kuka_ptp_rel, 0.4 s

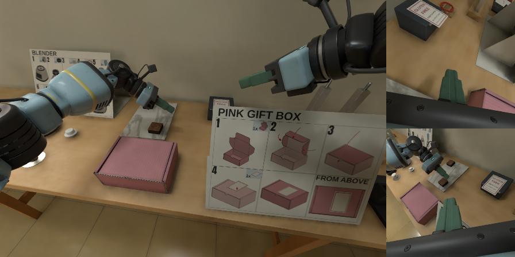R joints 117 51 -59 124 -101 67 32, 510 -115 331, 59 58 -57, 70 -71 0, 0. L joints 115 21 -89 45 -44 71 -66, 679 86 139, -1 -77 -64, -99 -10 13, 0. Torso joints 390. Base. Head 0 43. Camera 204 0 478, 73 0 -68, 0 -100 0

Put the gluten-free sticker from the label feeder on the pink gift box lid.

L: PTP_REL {A1 -2.32, A2 1.09, A3 1.11, A4 3.42, A5 3.56, A6 -6.73, A7 12.71}
L: GRIP(15.0)
